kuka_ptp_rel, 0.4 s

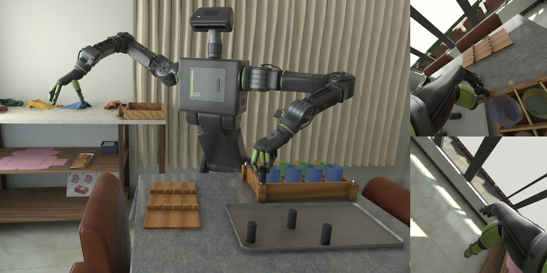R joints 31 120 -37 119 77 -54 63, 355 -524 1008, 0 0 -100, 78 -63 0, 96, tips 15 -12 123, 21 106 124, 4 106 125, -13 107 122, -28 104 102. L joints 94 85 -109 112 105 -42 -33, 406 328 864, 0 -2 -100, -65 76 -1, 15, tips 15 -31 124, 23 -61 126, 5 -61 125, -10 -43 56, -22 -42 51. Torso joints 375. Base. Camera 1437 520 1219, -91 -35 -24, -37 93 4

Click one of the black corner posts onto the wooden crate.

R: PTP_REL {A1 -0.03, A2 -0.02, A3 0.05, A4 0.00, A5 -0.01, A6 -0.03, A7 0.02}
L: PTP_REL {A1 -1.60, A2 -0.58, A3 -0.63, A4 -0.66, A5 -0.07, A6 1.98, A7 -0.92}
L: GRIP(0.0)
